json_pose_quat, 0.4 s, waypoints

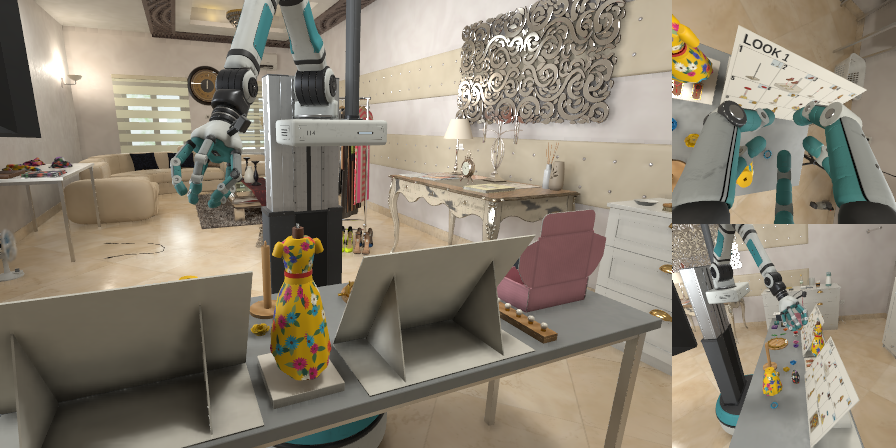R 544 -395 370, 46 -37 -81, -61 -79 2, 46, tips 0 -31 147, 29 -9 146, 19 25 147, -18 25 147, -29 -9 146. Base. Camera 1306 -432 493, -90 37 -24, 38 93 1
{"arm": {"position": [0.544, -0.395, 0.370], "rotation": [0.109, 0.902, -0.302, 0.290], "gripper": 0.046, "thumb": [0.000, -0.031, 0.147], "index": [0.029, -0.009, 0.146], "middle": [0.019, 0.025, 0.147], "ring": [-0.018, 0.025, 0.147], "little": [-0.029, -0.009, 0.146]}, "base": [0.000, 0.000, 0.000]}

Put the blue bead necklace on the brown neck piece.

{"arm": {"position": [0.474, -0.477, 0.269], "rotation": [0.105, 0.875, -0.414, 0.229]}}
